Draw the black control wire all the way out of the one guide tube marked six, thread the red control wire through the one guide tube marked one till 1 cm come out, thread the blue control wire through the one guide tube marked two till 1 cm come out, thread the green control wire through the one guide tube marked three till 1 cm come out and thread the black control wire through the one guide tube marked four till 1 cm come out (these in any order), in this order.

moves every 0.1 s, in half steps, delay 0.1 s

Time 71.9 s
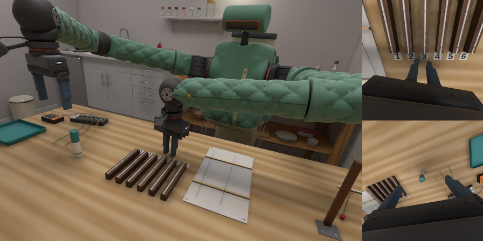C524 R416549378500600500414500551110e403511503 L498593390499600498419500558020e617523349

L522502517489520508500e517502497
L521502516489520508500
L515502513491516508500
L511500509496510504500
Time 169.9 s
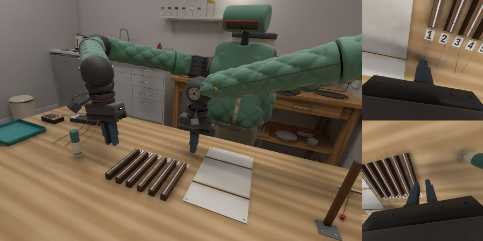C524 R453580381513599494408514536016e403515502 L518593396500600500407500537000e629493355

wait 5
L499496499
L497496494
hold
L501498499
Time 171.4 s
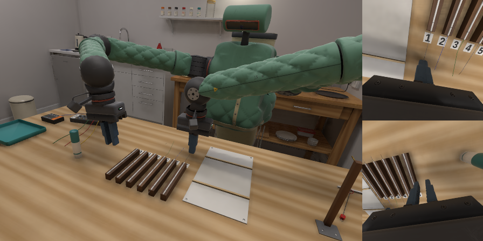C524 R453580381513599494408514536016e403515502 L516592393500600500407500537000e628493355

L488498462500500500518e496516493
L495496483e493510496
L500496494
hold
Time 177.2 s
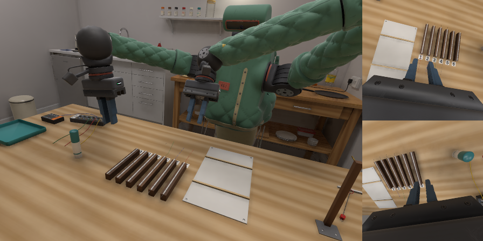C524 R453562381513599494408514536016e404509503 L515562390480584449407500537026e631465369

hold
hold
hold
hold
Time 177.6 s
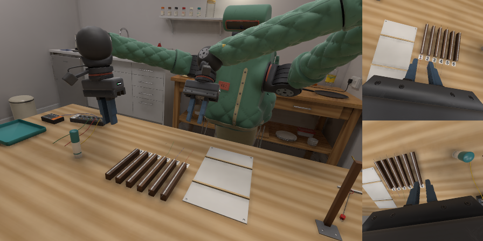C524 R453563381513599494408514536016e404509503 L515562390480584449407500537026e631465369

hold
hold
hold
hold
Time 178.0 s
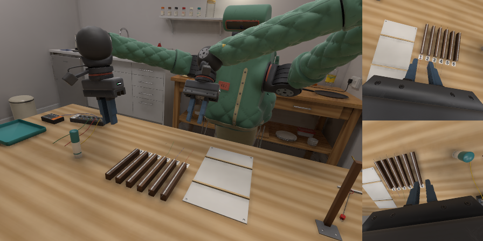C524 R453563381513599494408514536016e404509503 L515562390480584449407500537026e631465369

done
